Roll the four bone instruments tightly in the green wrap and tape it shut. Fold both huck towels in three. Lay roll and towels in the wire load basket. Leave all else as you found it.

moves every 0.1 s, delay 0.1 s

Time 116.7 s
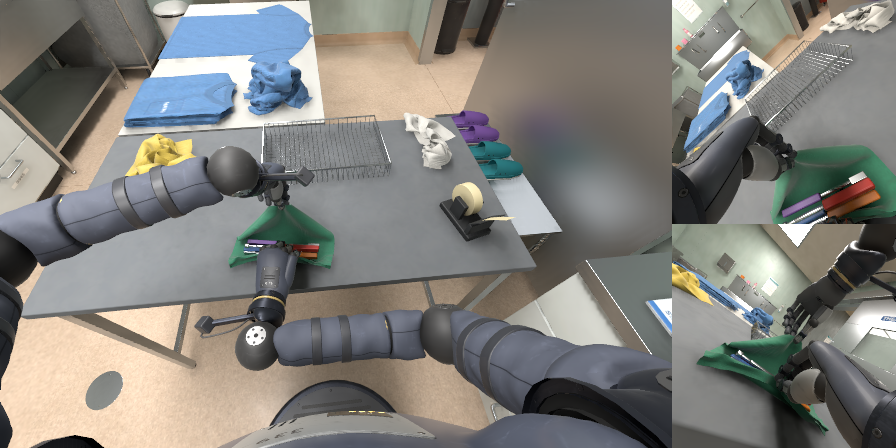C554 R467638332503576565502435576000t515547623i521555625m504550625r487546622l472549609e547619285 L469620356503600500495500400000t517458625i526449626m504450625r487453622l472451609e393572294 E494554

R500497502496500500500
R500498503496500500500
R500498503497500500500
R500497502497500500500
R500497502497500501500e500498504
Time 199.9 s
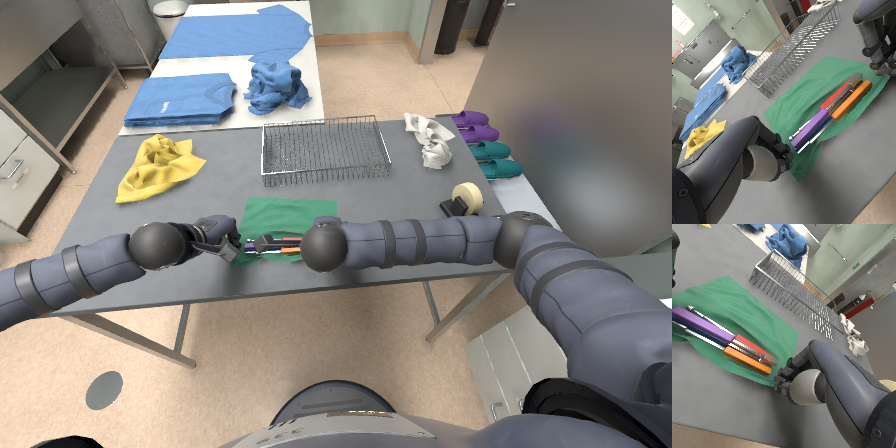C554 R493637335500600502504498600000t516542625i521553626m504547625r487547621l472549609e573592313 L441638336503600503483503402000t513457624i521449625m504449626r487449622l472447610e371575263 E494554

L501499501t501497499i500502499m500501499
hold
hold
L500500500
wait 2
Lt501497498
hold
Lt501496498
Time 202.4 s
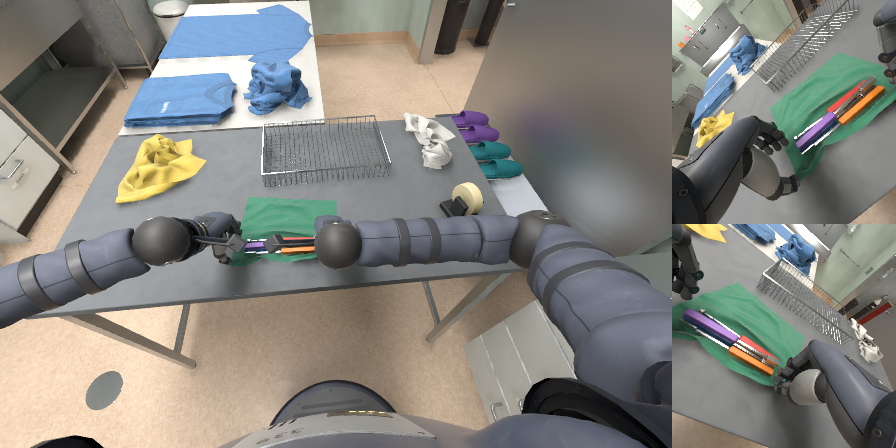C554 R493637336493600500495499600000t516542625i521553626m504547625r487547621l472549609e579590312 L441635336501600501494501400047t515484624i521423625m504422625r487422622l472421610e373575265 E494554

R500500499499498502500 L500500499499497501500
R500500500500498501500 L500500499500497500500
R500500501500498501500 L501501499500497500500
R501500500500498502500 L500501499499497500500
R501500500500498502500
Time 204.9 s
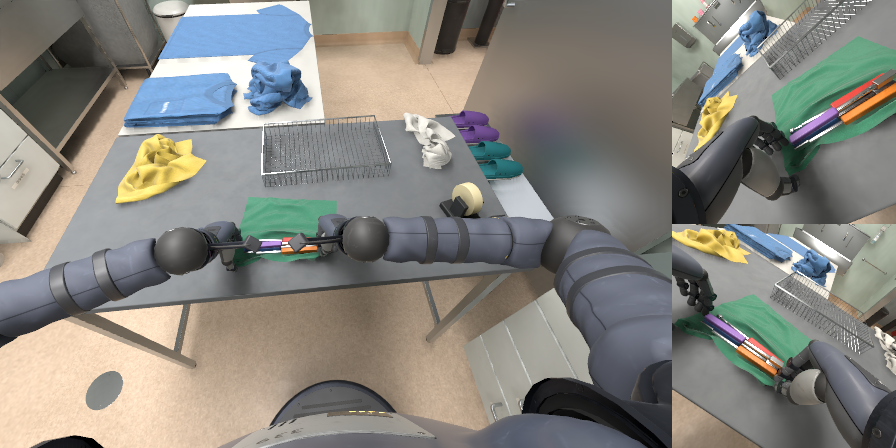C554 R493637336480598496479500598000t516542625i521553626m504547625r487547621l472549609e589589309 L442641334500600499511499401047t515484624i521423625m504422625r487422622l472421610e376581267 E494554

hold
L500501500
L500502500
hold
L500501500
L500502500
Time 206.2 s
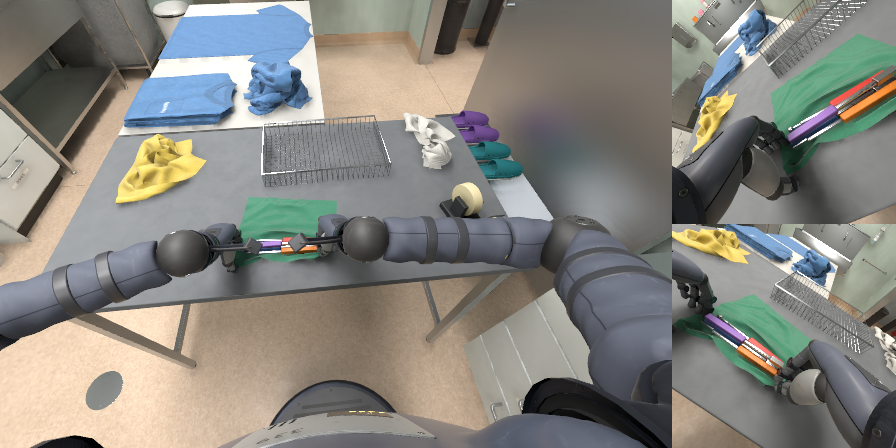C554 R493637336480598496479500598000t516542625i521553626m504547625r487547621l472549609e589589309 L442643334500600499511499401046t515484624i521423625m504423625r487422622l472421610e376582267 E494554

Lt500497500i500502500m500502500r500503500l500501500
Lt500495500i500504500m500505500r500505500l500503500
Lt500495500i500504500r500506500
Lt500495500i500504500m500505500r500506500l500503500
Lt500496500i500504500m500504500r500506500l500504500
Lt500496500i500504500m500504500r500506500
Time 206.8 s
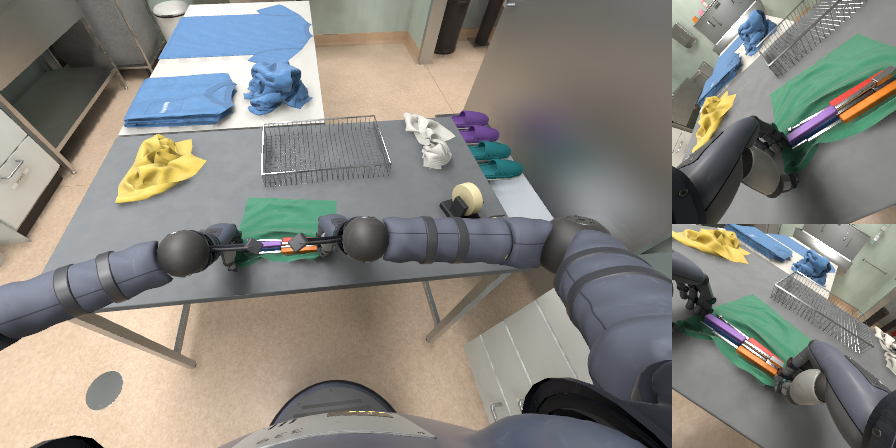C554 R493637336480598496479500598000t516542625i521553626m504547625r487547621l472549609e589589309 L442643334500600499511499401036t515478624i521427625m504429625r487429622l472424610e376582267 E494554

Lt500496500i500504500m500504500r500506500l500504500
Lt500496500i500504500m500504500r500506500l500504500
Lt500496500i500504500m500504500r500506500l500504500
L499502500t500496500i500504500m500504500r500506500l501505500
Lt500496500i500504500m500504500r500506500l501506500
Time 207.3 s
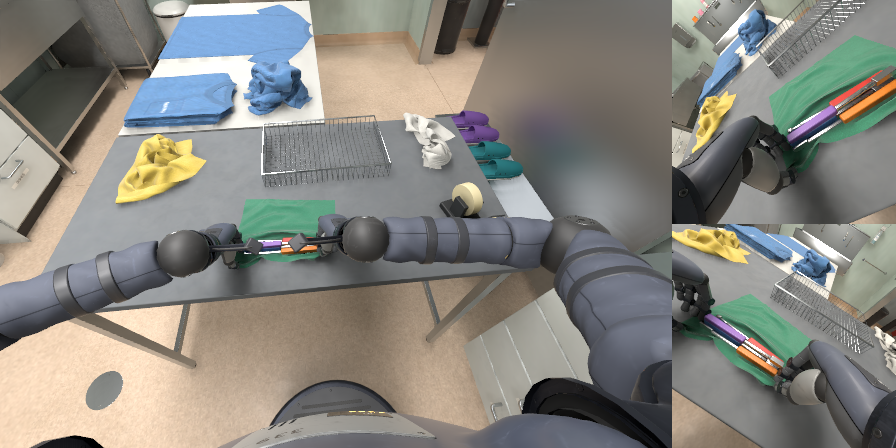C554 R493637336480598496479500598000t516542625i521553626m504547625r487547621l472549609e589589309 L442643334500600499511499401024t515473624i521433625m504435625r487439622l472430610e376582267 E494554

L500503499t500496500i500504500m500504500r500506500l500506500
Lt500496500i500504500m500504500r500506500l500506500
L500504499t500495500i500504500m500504500r500506500l500506500
Lt500495500i500504500m500504500r500506499l500506499
Lt500494499i500504500m500504500r500506499l500506499
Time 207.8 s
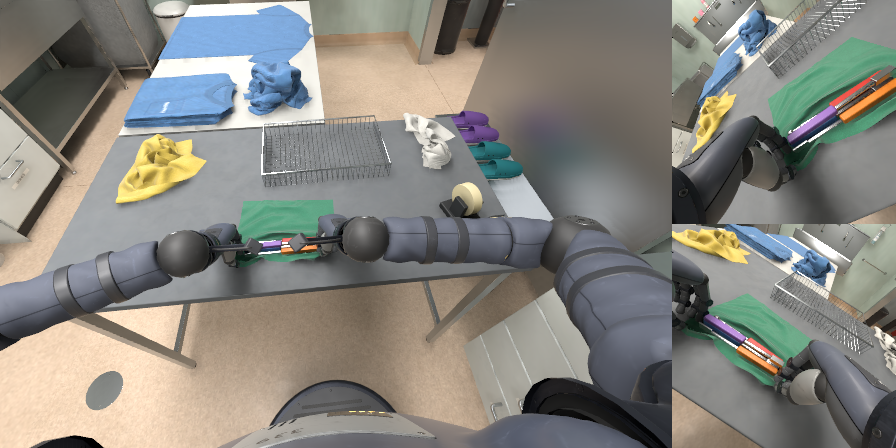C554 R493637336480598496479500598000t516542625i521553626m504547625r487547621l472549609e589589309 L442643334500600499511499401014t515469625i521438625m504441625r487448622l472440610e376582267 E494554

Lt500493499i500504500m500504500l500506500
L499503501t500493499i500505500m500504500
Lt500495500i500504500m500504500l500505500
Lt500496500i500504500m500504500l500505500
Lt500496500i500505500m500505500
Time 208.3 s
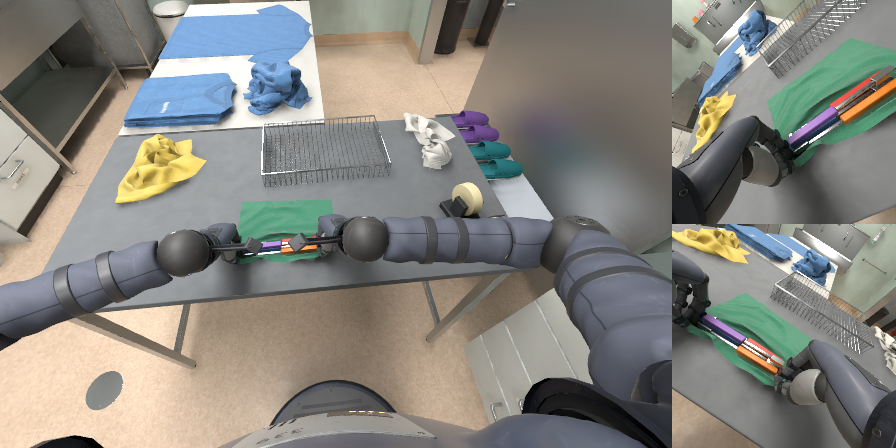C554 R493637336480598496479500598000t516542625i521553626m504547625r487547621l472549609e589589309 L442643334500600499511499401001t515462624i521444625m504446625r487453621l472447609e376582267 E494554

Lt500495500i500505500m500505500
L500504499t500494500i500505500m500505500
Lt500496500i500506499
Lt500493498i499504499m500503499
L499504499t501487496i499507498m500504498
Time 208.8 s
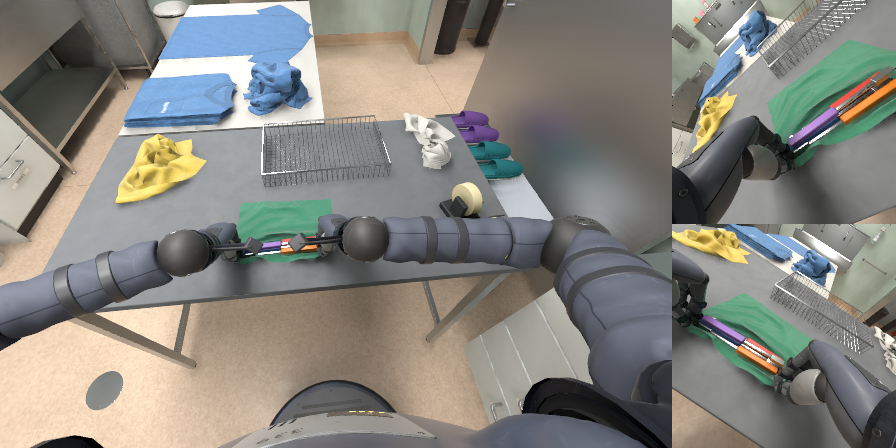C554 R493637336480598496479500598000t516542625i521553626m504547625r487547621l472549609e589589309 L442642335500600499511499401000t515461626i522448626m504450626r487453621l472451609e376582267 E494554

Lt501484494i499508497m501505497
L499503499t501484495
Lm501505498
Lt501485495
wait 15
L500502500
L500500500499500500500
L500499500
L500497501
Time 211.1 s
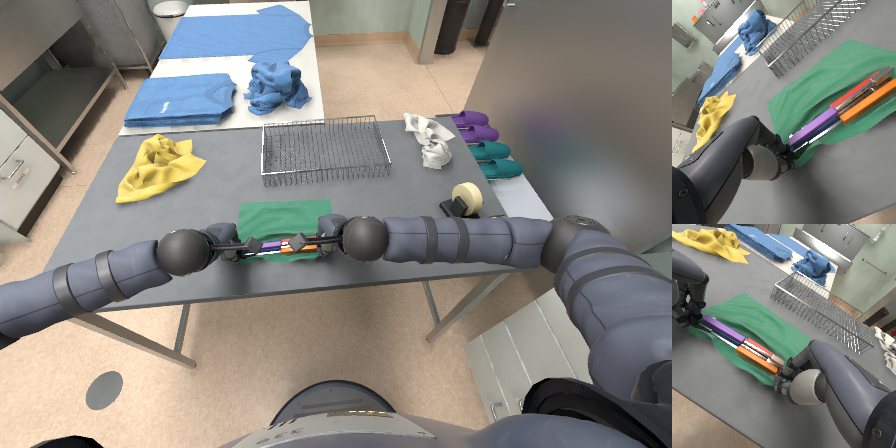C554 R493637336480598496479500598000t516542625i521553626m504547625r487547621l472549609e589589309 L442642334500600498511498401000t515460626i522448626m504451626r487453621l472451609e376582267 E494554

L500496501500501500500
L500496501
L500496501
L500496502
L500497502
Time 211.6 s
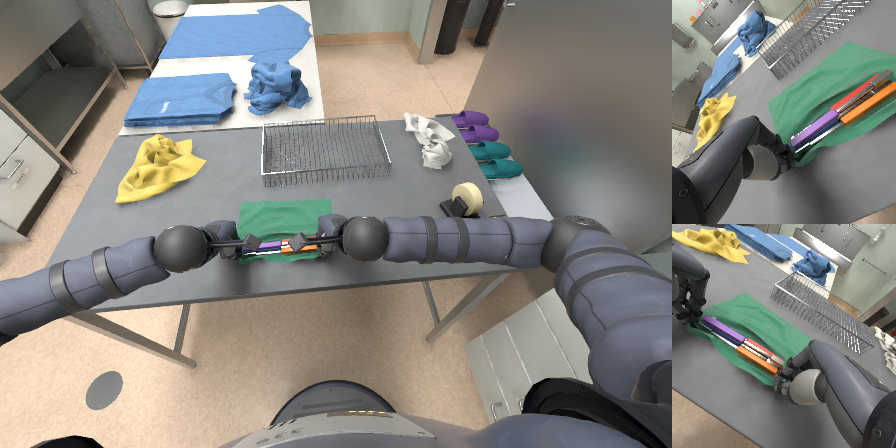C554 R493637336480598496479500598000t516542625i521553626m504547625r487547621l472549609e589589309 L442640335500600498510498401000t515460625i522449626m504451626r487453621l472451609e376581268 E494554

L501497502
L501497502
hold
L500498501
hold
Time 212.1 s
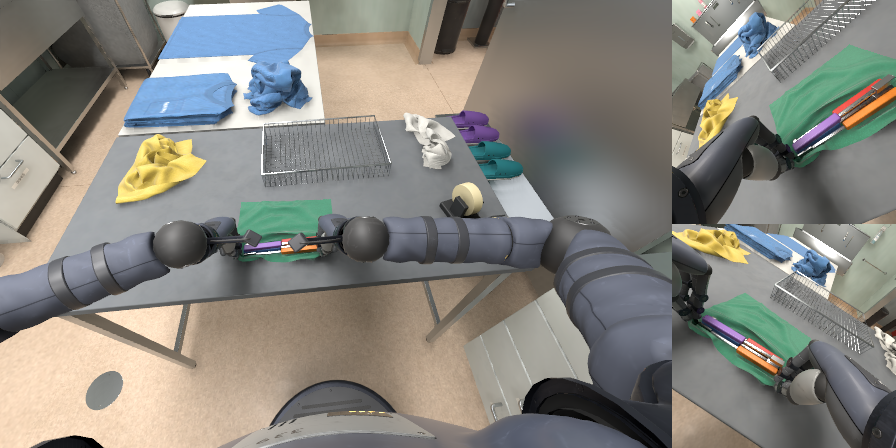C554 R493637336480598496479500598000t516542625i521553626m504547625r487547621l472549609e589589309 L442639336500600498510498401000t515460625i522449626m504451626r487453621l472451609e376580268 E494554

hold
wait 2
R500499500 L499499501
R500499501 L498498501
R501499501 L498497502
R501499501 L499497502
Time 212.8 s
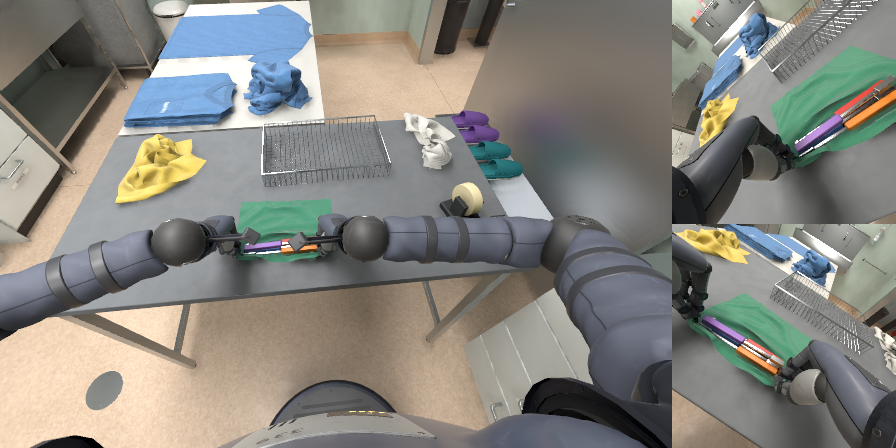C554 R493637336480598496479500598000t516542625i521553626m504547625r487547621l472549609e589589309 L441638336500600498510498401000t515460625i522449626m504451626r487453621l472451609e376580268 E494554

R501498501 L499498501
R501498501 L498498501
R501499501 L498498501
R501499501 L498498502
R501499501 L499498502
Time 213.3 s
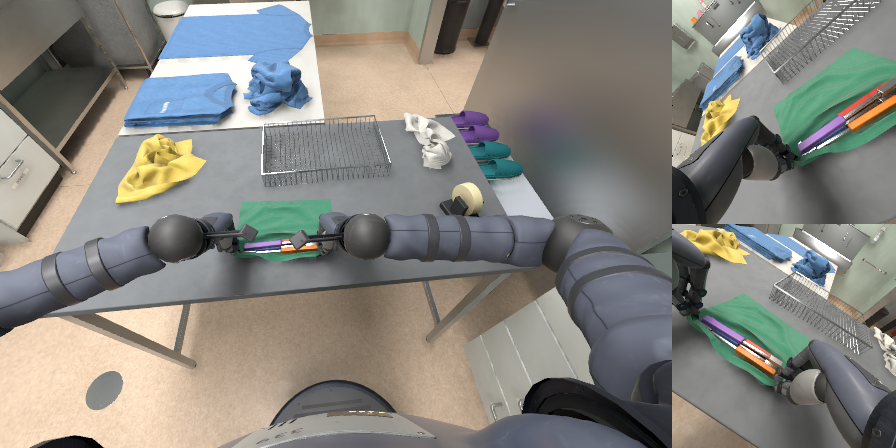C554 R493636336480598496479500598000t516542625i522553626m504547625r487547621l472549609e590588309 L440637337500600498510498401000t515460625i522449626m504451626r487453621l472451609e376579268 E494554

R501498501 L499497502500499501500
L499497502
R500499502i498485494 L500498502500500500500
R500499502 L500498502
L499498503
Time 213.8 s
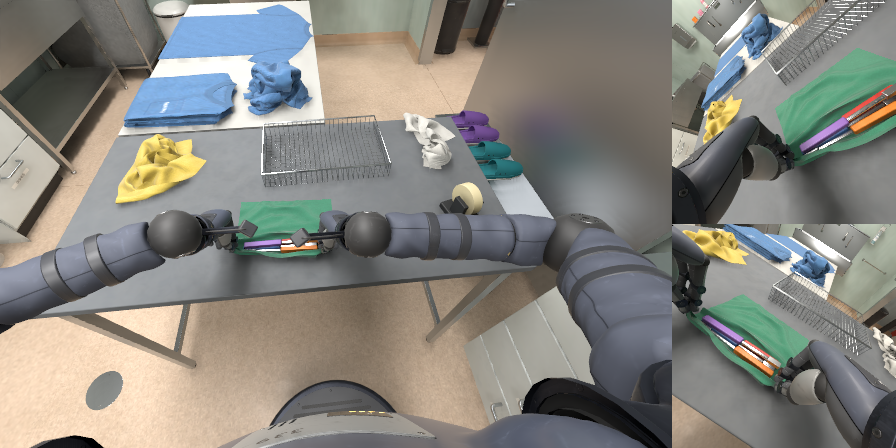C554 R494636337480598496479500598000t515542625i521553626m504547625r487547621l472549609e590588309 L440636338500600498511498401000t515460625i522449626m504451626r487453621l472451609e376579269 E494554

R500499501 L499498503
R501499501 L500498502
R501499501 L500498502
R500499501
R500499501 L500499501
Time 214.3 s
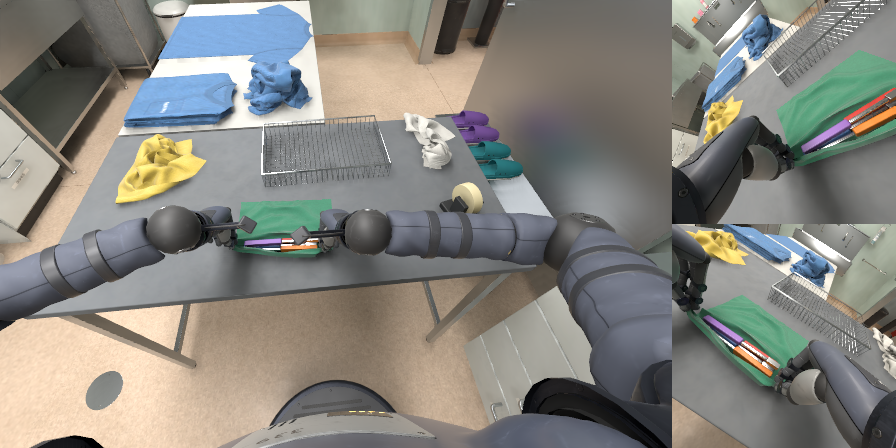C554 R494635338480598496479500598000t515542625i520553626m504547625r487547621l472549609e590588309 L440635340500600498511498401000t515460625i522449626m504451626r487453621l472451609e376579269 E494554

hold
L500499500
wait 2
R500499501 L499500501
R500499502 L499500502
R500499504 L499499503
R500499505 L500499503
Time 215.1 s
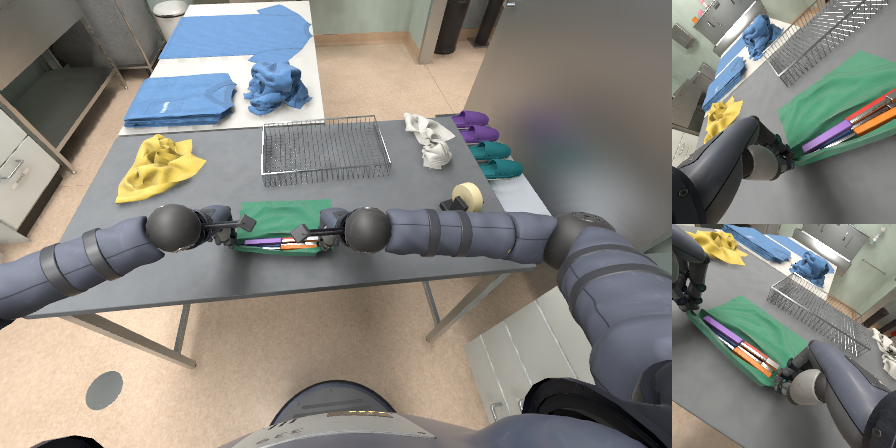C554 R494635338480598496479500598000t515542625i520553626m504547625r487547621l472549609e590588309 L439635340500600498511498401000t515460625i522449626m504451626r487453621l472451609e376578270 E494554

R500499505 L500499503
R500499505 L500499503
R500499505 L499499504
R500499505 L499500504
R499499505 L499500504
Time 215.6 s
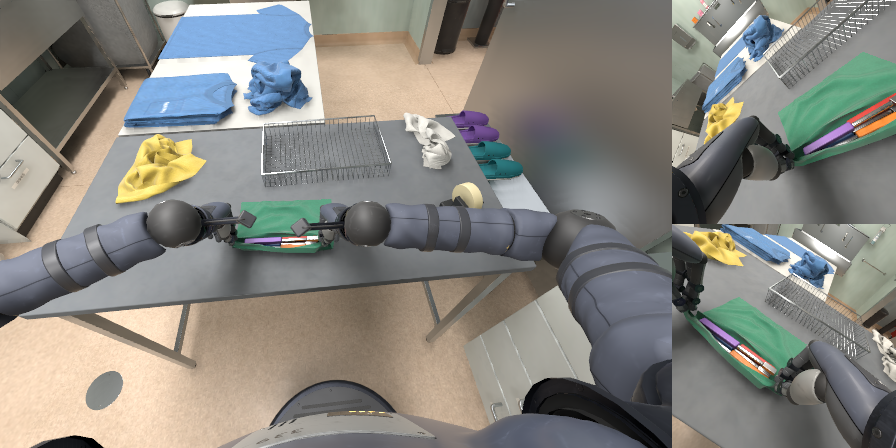C554 R494634342480598496479500598000t515542625i520553626m504547625r487547621l472549609e590587310 L439634342500600498511498401000t515460625i522449626m504451626r487453621l472451609e377578271 E494554

R499499505 L500500503
R500499505 L500500503
R500500505e500496503 L499501503
R500500505 L499501504
R500500505 L500501504
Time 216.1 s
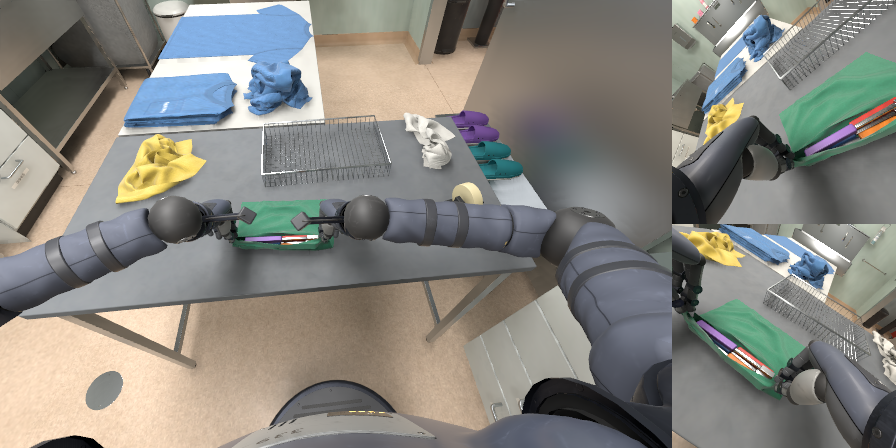C554 R493634344480598496479500598000t515542625i520553626m504547625r487547621l472549609e589585311 L439634344500600498511498401000t515460625i522449626m504451626r487453621l472451609e377579271 E494554

R500501504 L500501503
R500501504 L500501503
R500500503
R500500502 L500500501
R500500501
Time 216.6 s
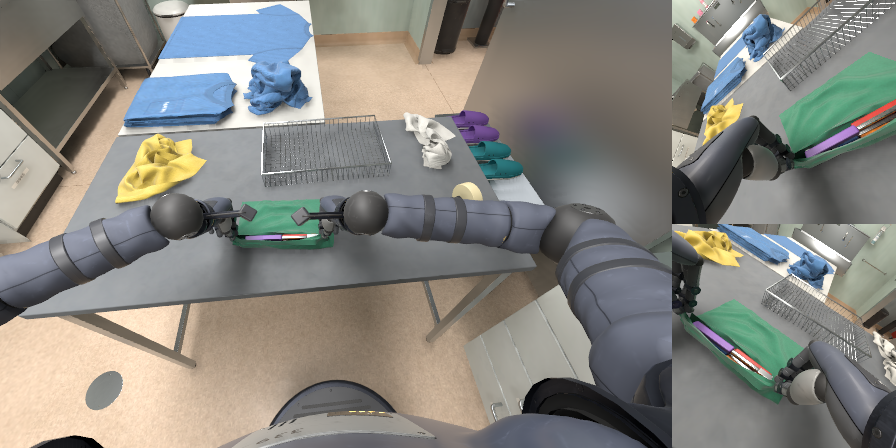C554 R493634346480598495479500598000t515542625i520553626m504547625r487547621l472549609e589585311 L439635346500600498511498401000t515460625i522449626m504451626r487453621l472451609e378579272 E494554

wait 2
L500499500
R500499498 L500499499
R500499497 L500498497
R500499497 L500498496
R501499497 L500497496
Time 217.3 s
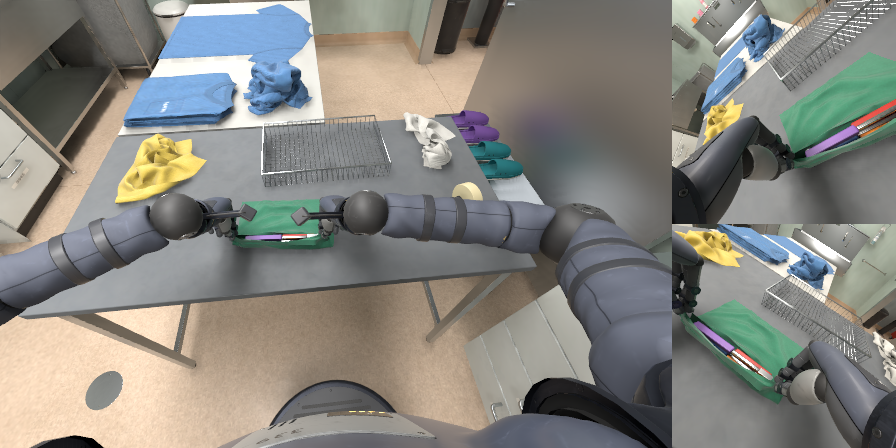C554 R493634346480598496479500598000t515542625i520553626m504547625r487547621l472549609e589585311 L439634345500600498511498401000t515460625i522449626m504451626r487453621l472451609e377579272 E494554

R501498497 L501497497
R500498498 L501497497
R500498498 L500497498
R500497498 L500496498
R500497498 L500496498
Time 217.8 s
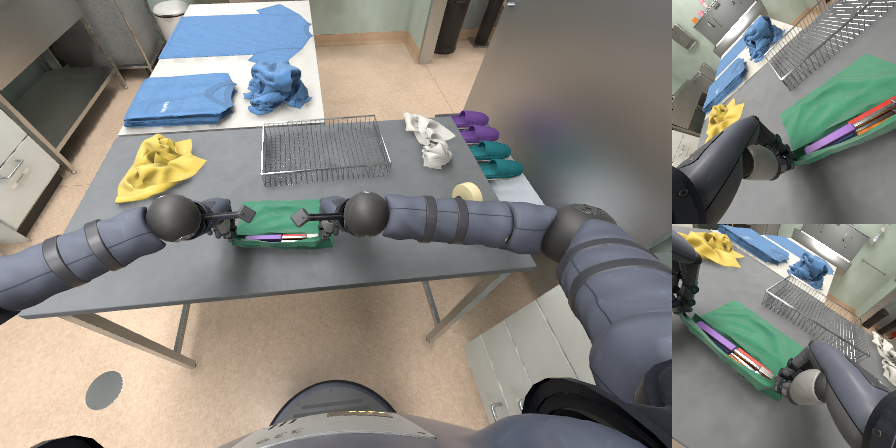C554 R493633345480598496479500598000t515542625i520553626m504547625r487547621l472549609e589585311 L439633344500600498511498401000t515460625i522449626m504451626r487453621l472451609e377578271 E494554

R500497499 L500496499
R501497499 L500496499
R501497499 L500496499
R500497500 L500496499
R500497500 L500497499
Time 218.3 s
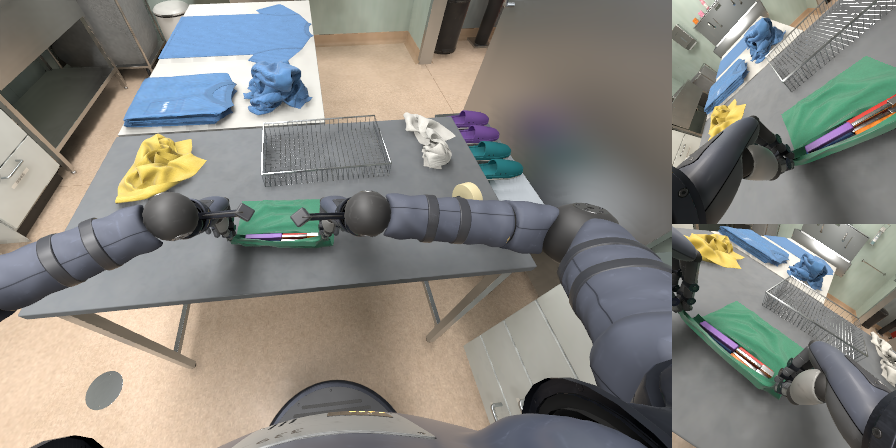C554 R494632344480598496479500598000t515542625i520553626m504547625r487547621l472549609e590585311 L439631343500600498511498401000t515460625i522449626m504451626r487453621l472451609e376577271 E494554

L500498499
hold
hold
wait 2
R500500501 L500500501
R500500503 L500500503
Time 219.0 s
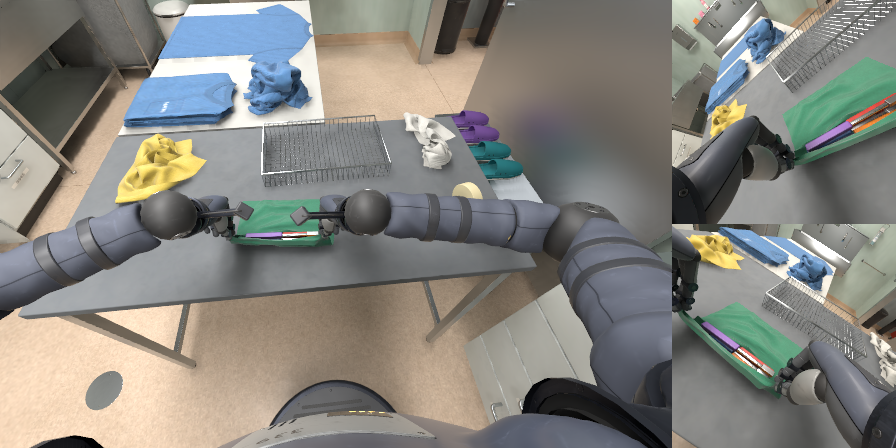C554 R494631344480598496479500598000t515542625i520553626m504547625r487547621l472549609e590584312 L439630343500600498511498401000t515460625i522449626m504451626r487453621l472451609e376577271 E494554

R499500504 L500501504
R499500505 L500501505
R499500506 L500501506e501497504
R499501506 L500501506
R500501506 L500501505
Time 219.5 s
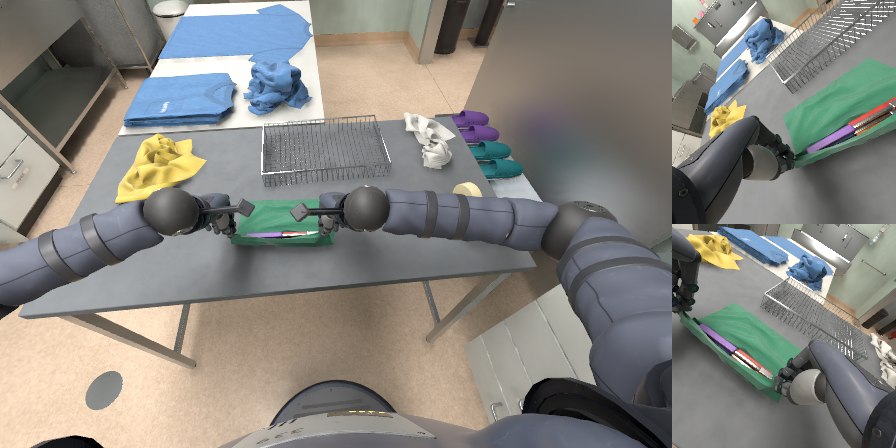C554 R493631347480598496479500598000t515542625i520553626m504547625r487547621l472549609e589584312 L439631345500600498511498401000t515460625i522449626m504451626r487453621l472451609e377577273 E494554

R500501506 L500502505
R500501506 L500502505
R500503505 L500502505
R500503505 L499503505
R500503505 L499503505
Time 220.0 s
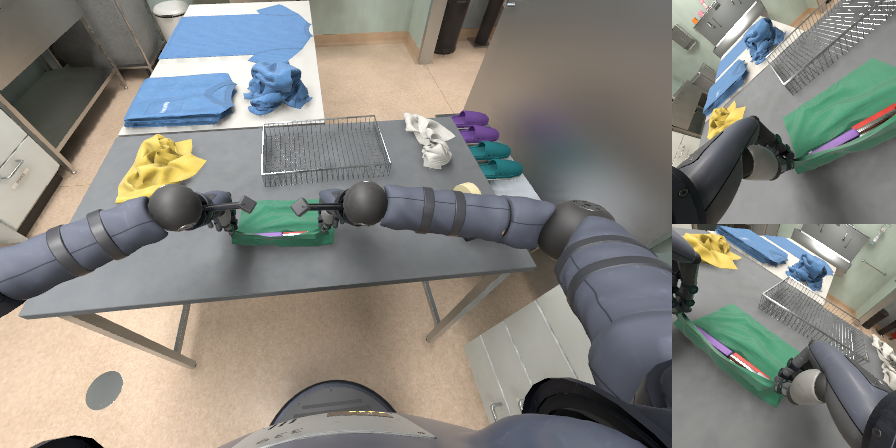C554 R493633350480598495479500598000t515542625i520553626m504547625r487547621l472549609e588584312 L439632348500600498511498401000t515460625i522449626m504451626r487453621l472451609e378578274 E494554

R500503505 L500504504
R500503505 L500504504
R500503505 L500504504
R499504505 L500504504
R499504505 L500504503
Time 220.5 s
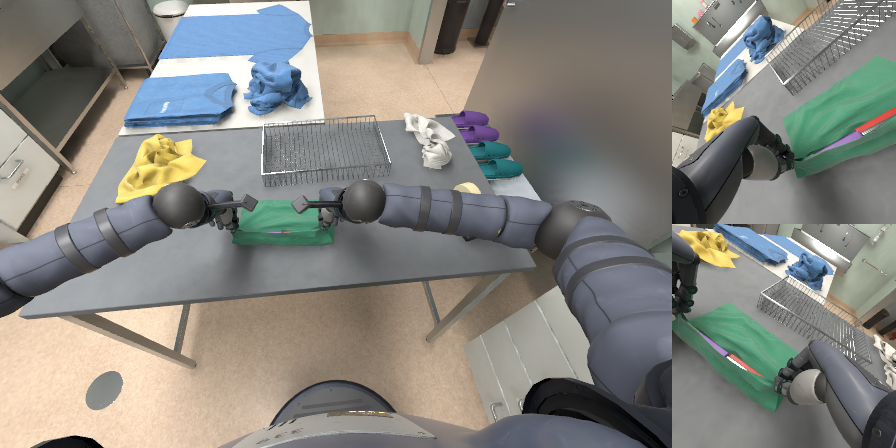C554 R493634353480598495479500598000t515542625i520553626m504547625r487547621l472549609e587585312 L439634351500600498511498401000t515460625i522449626m504451626r487453621l472451609e379579275 E494554

R500504504 L500504503
R500504503 L500504503
R500504503 L500504502
R500503503 L500503502
R500502502 L500502502
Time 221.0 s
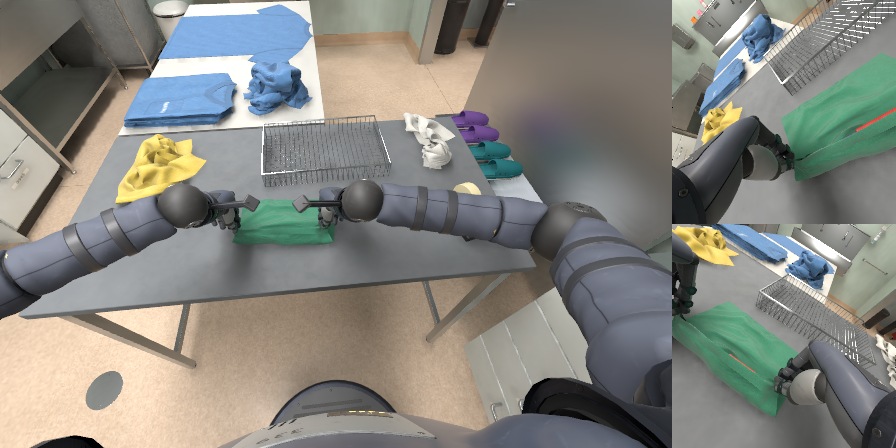C554 R493637355480598496479500598000t515542625i520553626m504547625r487547621l472549609e587585312 L439636352500600498511498401000t515460625i522449626m504451626r487453621l472451609e380580276 E494554

hold
hold
hold
R499501500e500497502 L501501500
R499502501 L501503500
R499503502 L500503501
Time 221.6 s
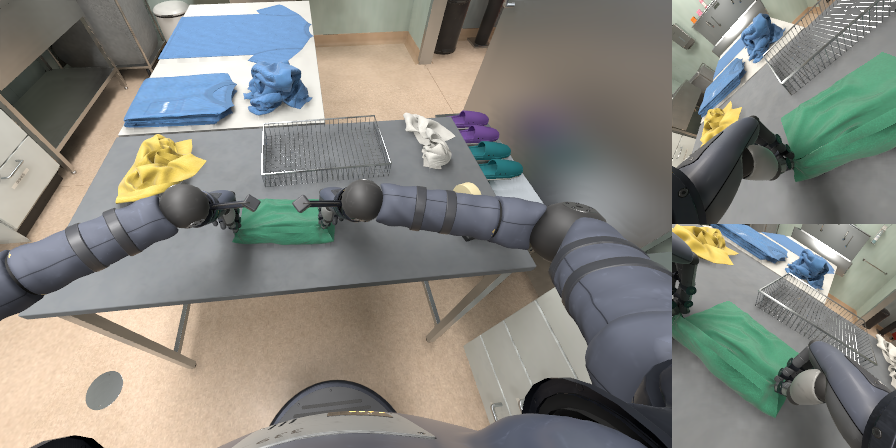C554 R493637355480598496479500598000t515542625i520553626m504547625r487547621l472549609e586585313 L439637353500600498511498401000t515460625i522449626m504451626r487453621l472451609e380580276 E494554

R500503502 L500503501
R500503501 L500503501
R500503501 L500503501
hold
hold
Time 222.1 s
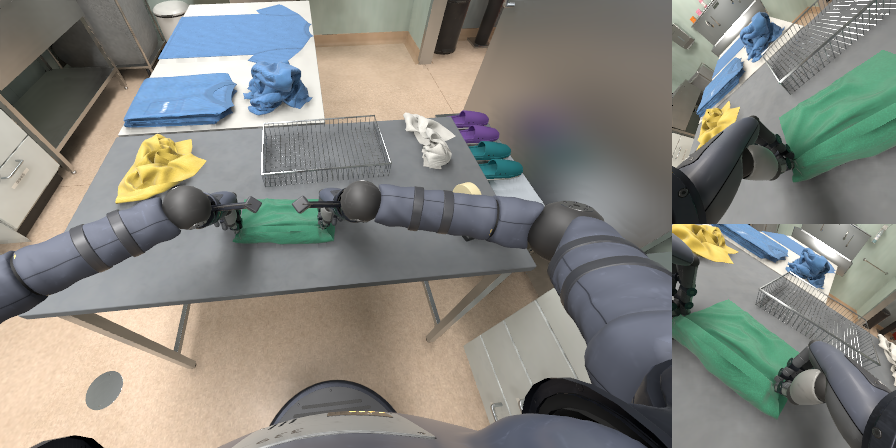C554 R492639356480598496479500598000t515542625i520553626m504547625r487547621l472549609e586585313 L439639353500600498511498401000t515460625i522449626m504451626r487453621l472451609e381581276 E494554

hold
R500500500t502520491i500487495m501495497r500501500l500502500 Lt501488496i499506498m500503498r500499501l500499500
Rt501507496i500497498m500504499r500508501l499505500 Lt500497498i499499499m500496499r500492501l499492501
Rt500493499i500510500m500515501r500514501l499514500 Lt500507499i499492499m500488500r499485500l499488500
Rt499488500i499512500m500513500r500515500l500516500 Lt500512499i500488499m500488500r500487500l500486500
Rt500485501i500512499m500514500 Lt500512500i500488500m500489500r501492499l501491499
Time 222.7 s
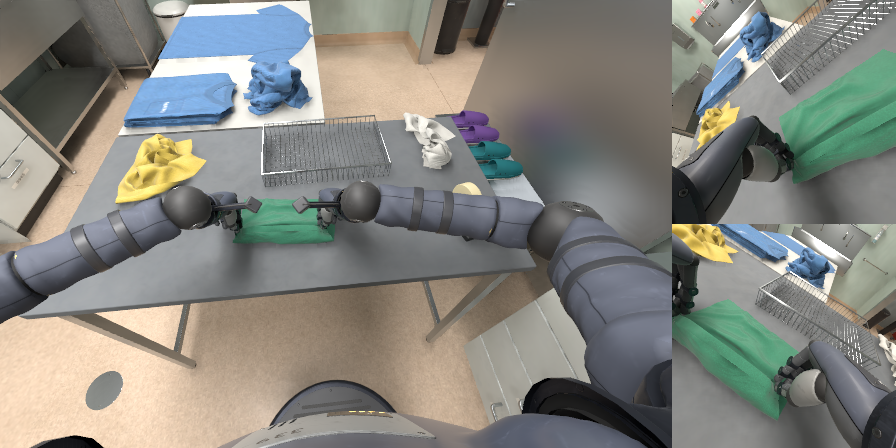C554 R492639356480598496479500598001t515540623i521557626m504556625r487557622l471558610e586585313 L439639353500600498511498401002t515462624i521445625m504443626r487443622l471442610e381581276 E494554

Rt500491501i500505500m500506500r500505500 L500500500t500507500i500493500r501495500l501493500
Rt500497500i500501499 Lt500502500
Ri500499500
hold
hold
R501497500t500496500i500504500m500504500r500505500l500505500 L500496500t500504500i500496500m500496499r500495500l500496500
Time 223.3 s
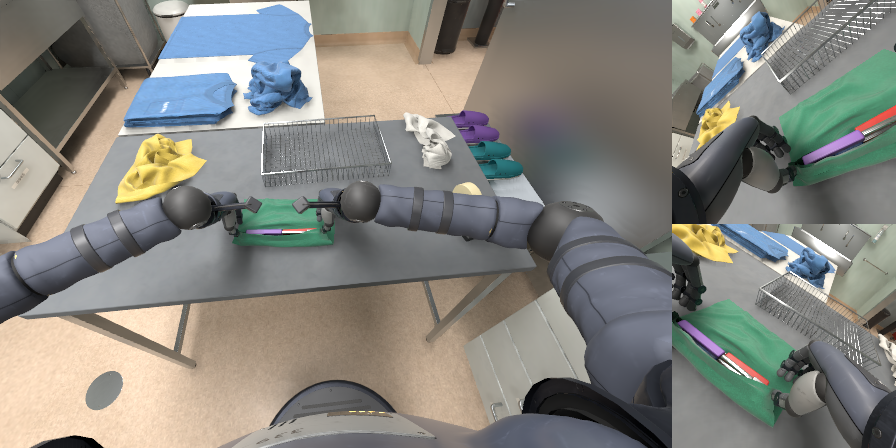C554 R492639356480598496479500598021t515529624i521564625m504565626r487564622l472567609e586585313 L439639353500600498511498401020t515471624i521435625m504435626r488436622l472433610e381581276 E494554

R501493501t500493500i500507500m500506500r500508500l500507500 L499492501t500507500i500493500m500493499r500492500l500493500
R501490501t500494500m500506500 L498487501m500494500
R501488501 L498485501
R501488501 L499486502500501500500r500499500
R501489502 L499489503500502500500
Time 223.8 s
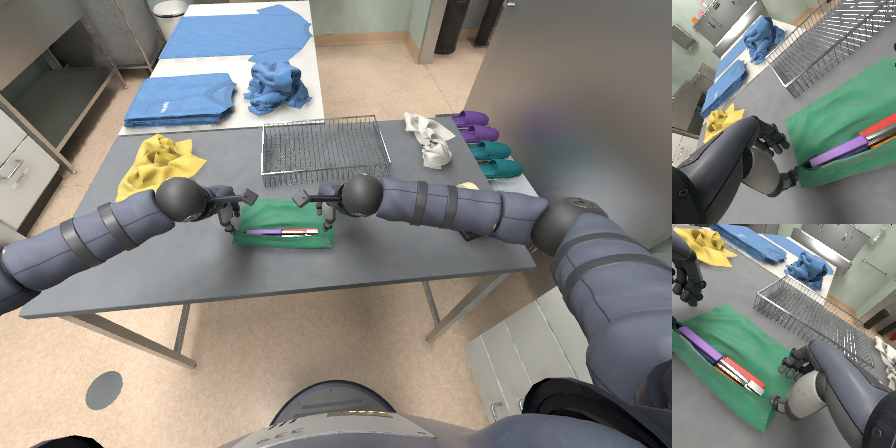C554 R493634357480598496479500598034t515523624i521571625m504571626r487572622l472573609e587583314 L438632354500600498510498401034t515477624i521429625m504429625r488428622l472426610e380578276 E494554

R501491503500499500500 L500493504500504500500
R501492503500498499500 L500496505500505500500
R501495503500497498500 L500498505500506500500
R501497504501496498500 L500498505501506500500
R500499504501496498500 L500499504501506500500
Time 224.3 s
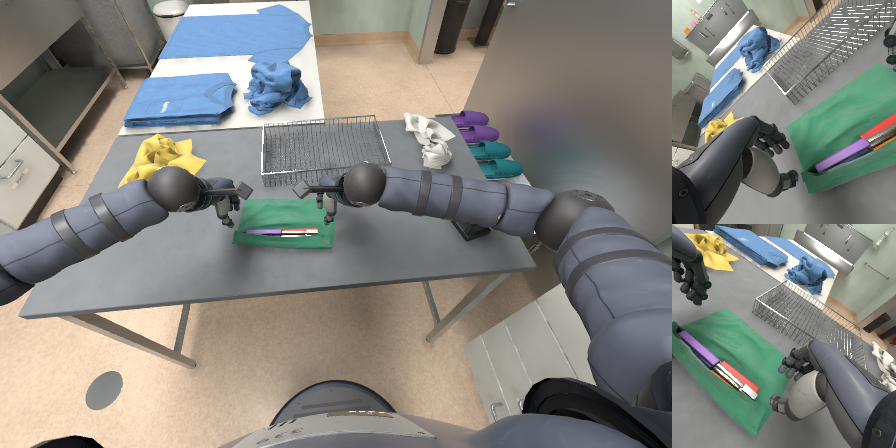C554 R493630358482598495475500597034t515523624i521571625m504571626r487572622l472573609e587581315 L438630356500600498501498400034t515478624i521428625m504429625r488428622l472426610e379577277 E494554

R501499505501496498500 L500499505500506500500
R501498504501496499500 L500499505500506500500
R501498504500496499500 L500499505500506500500
R500499504500496498500 L500499505500506500500
R500499505501496498500 L501499505500506499500e499494502
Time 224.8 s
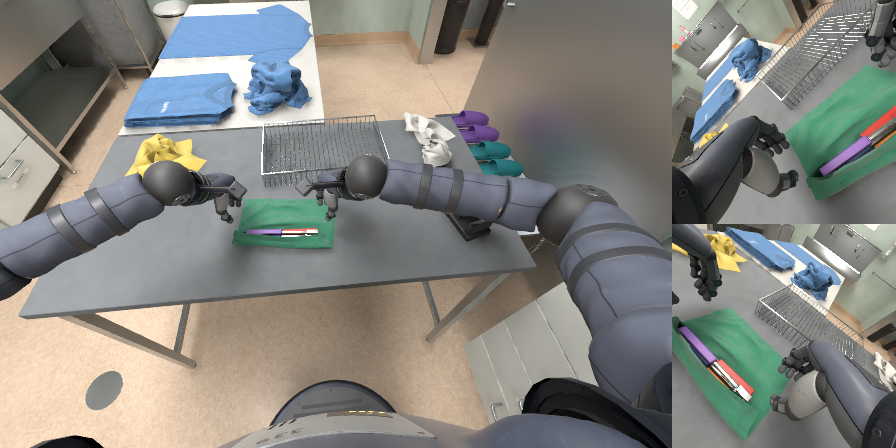C554 R494630361486599495468500595034t515523624i521571625m504571626r487572622l472573609e587579316 L438630359499600499489498401034t515478624i521428625m504429625r488428622l472426610e379575277 E494554

R500499505501496498500 L501499505501506499500
R501498505501496498500 L500499505501506500500
R501499504501496498500 L500498504500506500500
R501499504501496499500 L500498505500506500500
R500499504501496499500 L500499505500505500500
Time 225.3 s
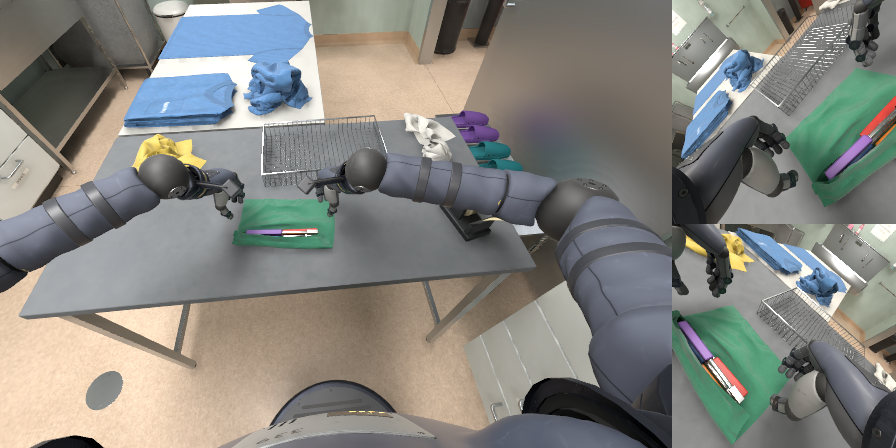C554 R494629363489599496460499592034t515523624i521571625m504571626r487572622l472573609e586577317 L438629362500600499478499402034t515478624i521428625m504429625r488428622l472426610e379574279 E494554

R500499504501496498500 L501499505500506500500
R500499504500496498500 L500499505500506500500
R501498505500496498500 L500499505501506500500
R501498505501496498500 L501499505501506500500
R501499504501496499500 L501499505500506500500
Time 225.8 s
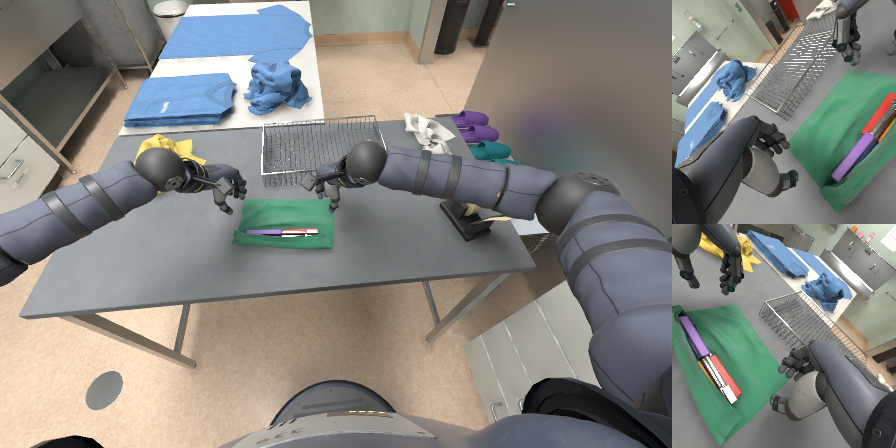C554 R495629366493600496453500589034t515523624i521571625m504571626r487572622l472573609e586575318 L438629365499600500467500405034t515478624i521428625m504429625r488428622l472426610e380573280 E494554

R501499504501496499500 L501499504500505500500
R501499504501497498500e499493503 L500499504500504500500
R500499502500497499500 L500499503500504500500
R500499502500498499500 L500499502500503500500
hold
